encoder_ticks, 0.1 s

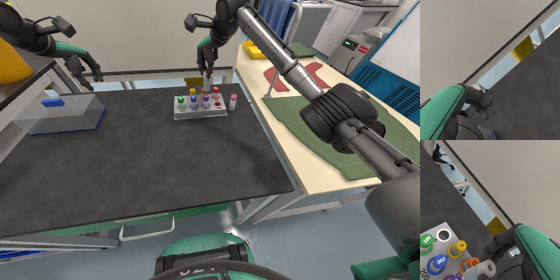R joints 84 19 -50 70 51 -80 16, 677 -74 993, -1 0 -100, 93 36 -1, 17, tips 15 30 124, 24 60 125, 6 62 125, -10 43 56, -22 42 51. L joints 96 57 -74 85 73 -67 23, 645 309 993, 1 -1 -100, -100 9 -1, 39, tips 15 -20 124, 24 -74 125, 7 -74 125, -10 -41 66, -21 -39 59. Torso joints 208. Base. Head -8 42. Camera 154 -11 1249, 61 -10 -78, -14 -99 2
2999,2268,1478,2847,2630,1134,2235,17,15,30,124,24,60,125,6,62,125,-10,43,56,-22,42,51,3138,2700,1205,3010,2879,1284,2308,39,15,-20,124,24,-74,125,7,-74,125,-10,-41,66,-21,-39,59,208,0,0,2048,1958,2526

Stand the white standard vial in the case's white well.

3022,2205,1462,2783,2609,1150,2244,2,17,44,119,22,51,123,6,55,122,-10,43,56,-21,41,52,3153,2731,1189,2971,2908,1299,2261,40,15,-19,124,24,-74,125,7,-74,125,-10,-41,67,-22,-40,59,207,0,0,2048,1958,2526
